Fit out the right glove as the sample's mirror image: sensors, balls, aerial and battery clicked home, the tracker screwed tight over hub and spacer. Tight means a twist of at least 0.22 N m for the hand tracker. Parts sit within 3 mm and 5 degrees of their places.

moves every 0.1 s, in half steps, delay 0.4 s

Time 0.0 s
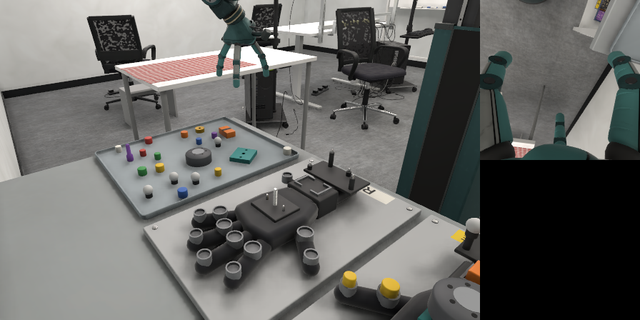C528 R497559492500600500407500462148t500416653i573542653m427542653e543485470

hold
R497500490500486500500t500506500i495497500m505497500
R492500473500464500500t500512500i490494500m510494500
R487500457500446500500t500511500i490494500m510494500
R486500449500438500500t500509500i491495500m509495500
R486500447500434500500t500506500i491495500m509495500
R488500447500434500500t500505500i491495500m509495500
R488500445500434500500t500505500i491495500m509495500
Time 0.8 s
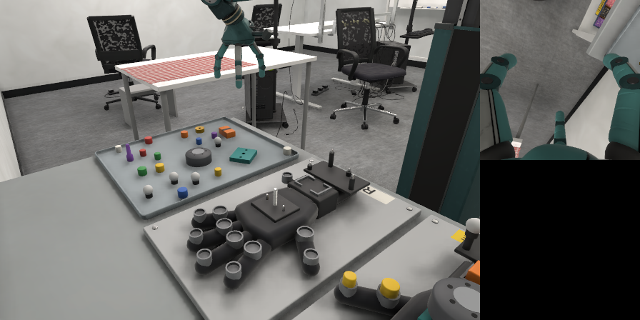C528 R496559489500600500415500447134t500425653i565538653m435538653e544487468

R490500443500434500500t500507500i491495500m509495500
R493498439500434500500t500508500i491495500m509495500
R495492437500434502500t500508500i490494500m510494500
R497482436500436502500t500508500i490494500m510494500
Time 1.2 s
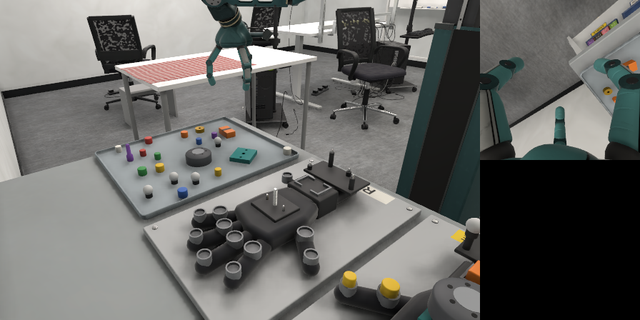C528 R493559477500600500451500413112t500433653i554531653m446531653e549495458

R501472434500436500500t500508500i490494500m510494500
R505468432500434500500t500508500i489494500m511494500
R509466431500434500500t500509500i489494500m511494500
R512466427500434500500t500512500i489494500m511494500
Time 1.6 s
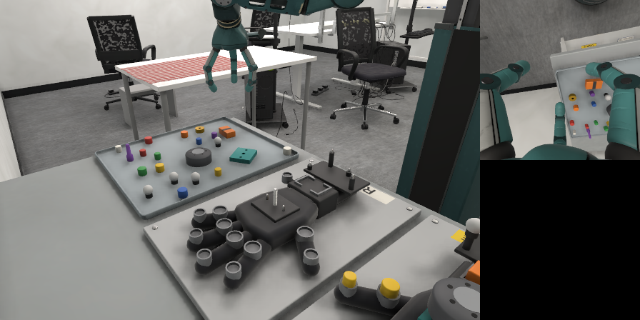C528 R492558464500600500499500400089t500443653i543525653m457525653e556502451

R514466423498434500500t500512500i489493500m511493500
R518466419498434498500t500513499i490494499m510494499
R522464418500434500500t500513499i494497499m506497499
R527464412500434500500t500513500i496498500m504498500
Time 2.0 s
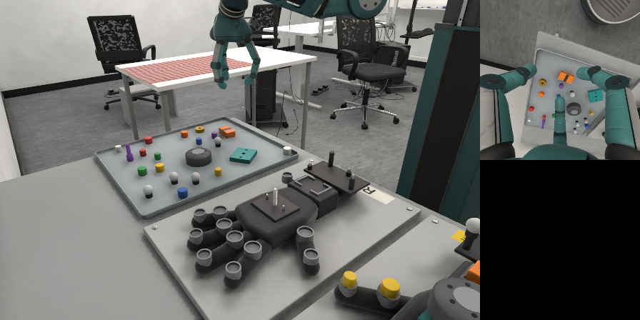C528 R493552451500600501540501408066t500452653i532519653m467519653e564507445

R533464408498436500500t500501500i498499500m502499500
R540464405498438500500t500511495i482490491m518490491
R546466405500442498500t500503500i499500500m501500500
R552470406500448498500t500509498i491495496m509495496
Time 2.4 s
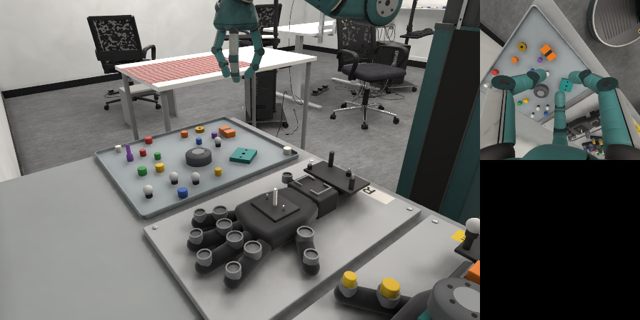C528 R496544433500600500579501439037t500468652i521512652m479512652e570510440

R555474408498454500500t500517492i483490488m518490488
R552480420498462500500t500498501i505503502m495503502
R545488439500474498500t500493504i512507506m488507506
R529494460500486498500
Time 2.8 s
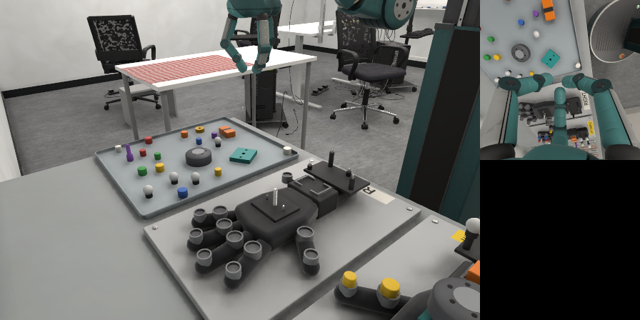C528 R506535410500600501599500486017t500478651i513507650m487507650e574511435

R511498483498494500500t500497502
hold
hold
hold
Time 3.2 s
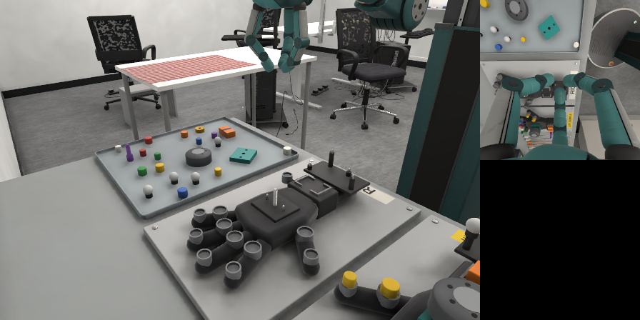C528 R516532396500600501599500510016t500481651i513507650m487507650e578511429

hold
B501500499
B507500491
B517500477
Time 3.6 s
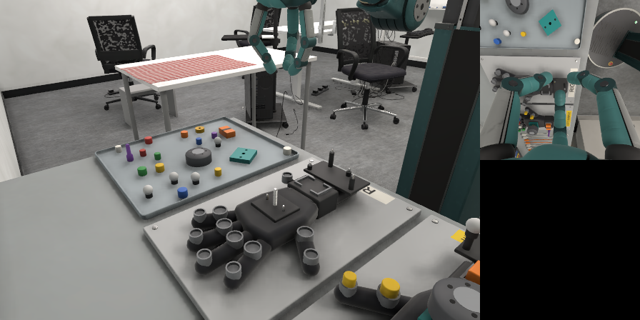C528 R518531394500600500599500513027t500478653i519511653m481511653e579512428

R494502502 B529499462
B539498449
B547497439
R492504501 B552497433
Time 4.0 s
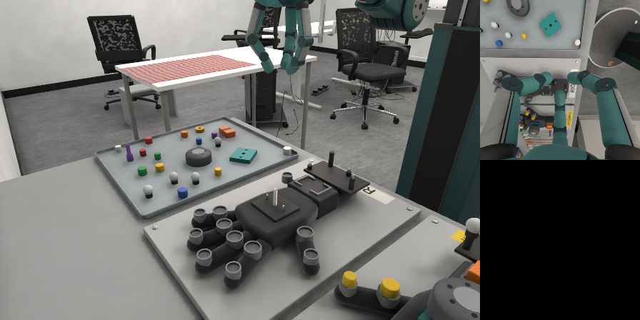C528 R516531395499600500599501511027t500478653i519511653m481511653e578512429

B555496429
B555496428
B553496431
B548497439
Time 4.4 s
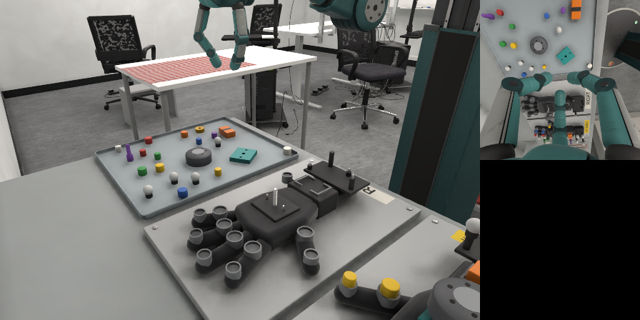C528 R489532409499600500600501495027t500478653i519511653m481511653e559512432

B540498448
B532498459
B521499472
R508496497 B510499489
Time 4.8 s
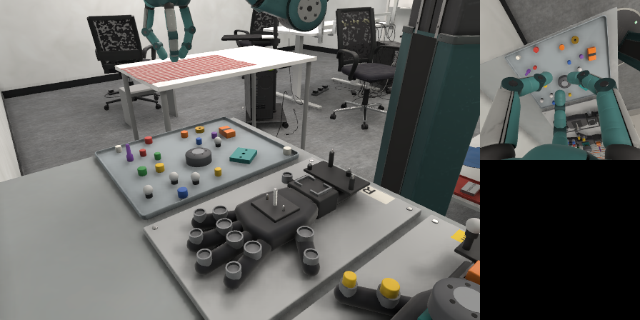C528 R458532434500600500596500474027t500478653i519511653m481511653e531512441

hold
hold
hold
R498500500
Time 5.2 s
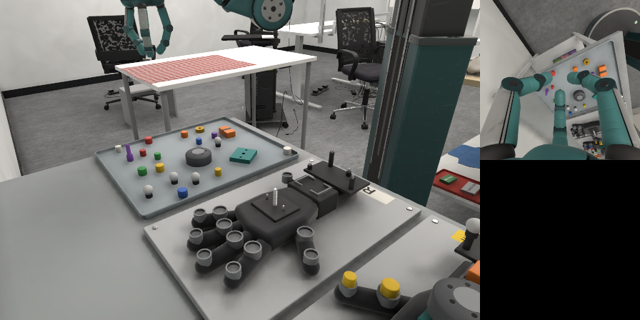C528 R444532450500600500593500463027t500478653i519511653m481511653e516512450

hold
hold
hold
hold
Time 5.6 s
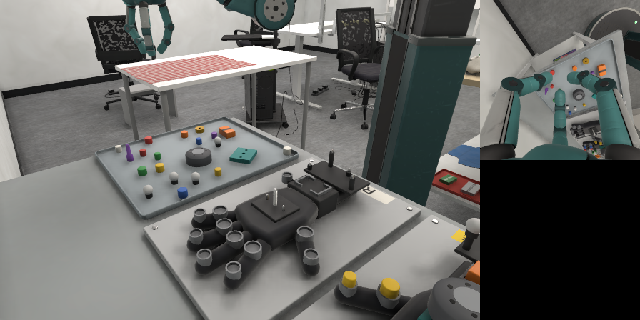C528 R446531448499600500593501463027t500478653i519511653m481511653e515512450

R527512484500496500500
R554526470500490500500
R573536462500486500500
R582538456500482500500
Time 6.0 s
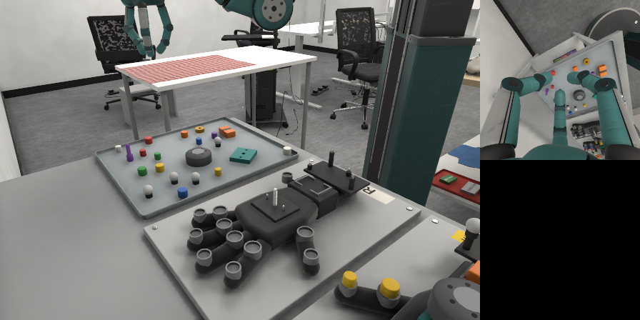C528 R445532449500600500593500463027t500478653i519511653m481511653e515512450

R584540454500480498500
R584542454500480498500
R584542454500478500500
R584542454498478500500
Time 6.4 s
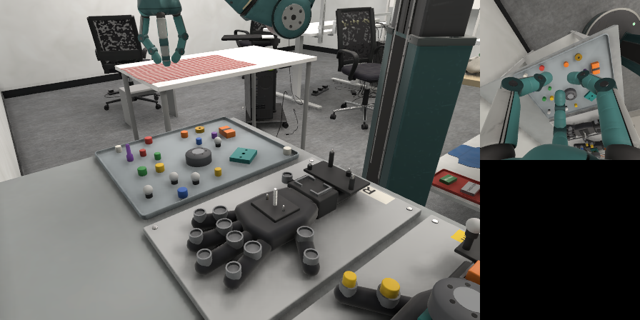C528 R457537442499600500596501471027t500478653i519511653m481511653e525516449

R584542454498478498500
R584542454500478498500
R584542454500478500500
R584542454498478500500
